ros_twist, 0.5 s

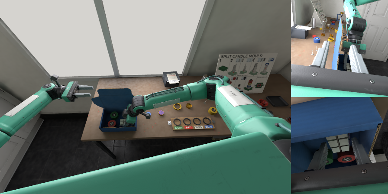R 470 44 43, 7 46 -88, -99 17 1, 48. L 593 201 234, -19 -98 1, -98 19 0, 40. Base. Head -12 52. Camera 129 -14 708, 60 -13 -79, -21 -98 0

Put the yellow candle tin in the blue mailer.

right_twist: {linear: {x: -0.032, y: -0.096, z: 0.101}, angular: {x: -0.02, y: 0.02, z: -0.31}}
right_gripper: {position: 0.051}
left_twist: {linear: {x: 0.000, y: 0.000, z: 0.000}, angular: {x: 0.00, y: 0.00, z: 0.00}}
left_gripper: {position: 0.040}
cmd_vel: {linear: {x: 0.000, y: 0.000}, angular: {z: 0.000}}
head: {pan: 0.00, tilt: 0.00}
